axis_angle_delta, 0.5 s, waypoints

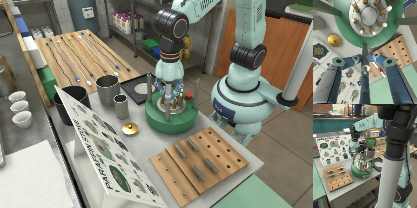R 437 31 186, -1 1 -100, -35 94 1, 11, tips 0 -13 145, 12 6 146, -12 8 146. Base. Camera 789 478 627, -43 -64 -64, -83 56 0

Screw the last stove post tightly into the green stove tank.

position: 0.0 0.0 0.0; rotation: -0.01 0.01 -1.00 66.8; gripper: 1.8; thumb: 0.0 2.4 -1.5; index: -3.1 -1.5 -2.4; middle: 2.8 -1.8 -2.3
base: 0.0 0.0 0.0
